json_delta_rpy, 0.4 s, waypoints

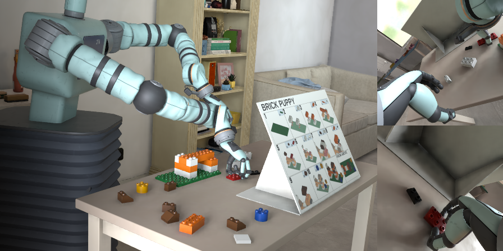R 595 -42 -2, 0 -1 -100, 74 -67 1, 16, tips 14 19 91, 14 60 92, 5 36 63. L 500 202 102, 0 0 -100, -100 9 0, 46, tips 12 -10 104, 17 -68 105, 3 -68 105. Base. Camera 658 -1454 467, -15 96 -22, 99 17 5

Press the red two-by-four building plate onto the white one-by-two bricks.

{"right": {"position": {"x": -0.4, "y": 0.5, "z": -1.5}, "rotation": {"roll": 0.0, "pitch": 0.1, "yaw": 0.0}, "grip": 0.01, "thumb": {"thumb_x": 0.8, "thumb_y": 8.0, "thumb_z": -3.3}, "index": {"index_x": 1.4, "index_y": -8.0, "index_z": -3.7}, "middle": {"middle_x": 0.0, "middle_y": 0.1, "middle_z": -4.6}}, "left": {"position": {"x": 0.2, "y": 0.1, "z": -0.1}, "thumb": {"thumb_x": -0.1, "thumb_y": 0.0, "thumb_z": 0.0}, "index": {"index_x": 0.0, "index_y": -0.1, "index_z": 0.0}, "middle": {"middle_x": 0.0, "middle_y": -0.2, "middle_z": 0.0}}, "base": {"forward": 0.0, "left": 0.1, "turn_left": 0.0}}
